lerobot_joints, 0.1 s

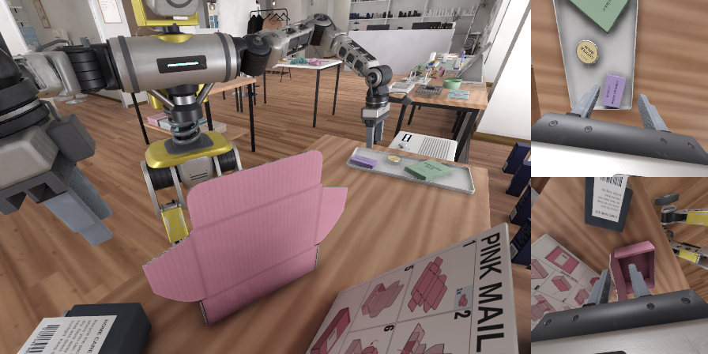R joints 90 42 -73 82 -82 100 -48, 506 -203 1046, -2 21 -98, -100 0 2, 33. L joints 52 111 -78 104 -85 56 -167, 265 569 885, 13 5 -99, 33 -94 0, 67. Torso joints 406. Base. Camera 787 -127 1231, -76 39 -52, 47 88 -3
{"right_j1.pos": 90.0, "right_j2.pos": 41.9, "right_j3.pos": -72.8, "right_j4.pos": 81.9, "right_j5.pos": -82.4, "right_j6.pos": 99.9, "right_j7.pos": -47.9, "right_grip.pos": 30, "left_j1.pos": 51.7, "left_j2.pos": 111.1, "left_j3.pos": -78.1, "left_j4.pos": 104.2, "left_j5.pos": -84.6, "left_j6.pos": 55.6, "left_j7.pos": -166.7, "left_grip.pos": 61, "t1.pos": 406.5, "forward.pos": 0.0, "left.pos": 0.0, "turn_left.pos": 0.0}

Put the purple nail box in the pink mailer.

{"right_j1.pos": 90.0, "right_j2.pos": 41.8, "right_j3.pos": -72.8, "right_j4.pos": 81.9, "right_j5.pos": -82.4, "right_j6.pos": 99.9, "right_j7.pos": -47.8, "right_grip.pos": 30, "left_j1.pos": 50.1, "left_j2.pos": 110.9, "left_j3.pos": -82.7, "left_j4.pos": 104.6, "left_j5.pos": -85.7, "left_j6.pos": 49.6, "left_j7.pos": -166.4, "left_grip.pos": 58, "t1.pos": 406.4, "forward.pos": 0.0, "left.pos": 0.0, "turn_left.pos": 0.0}
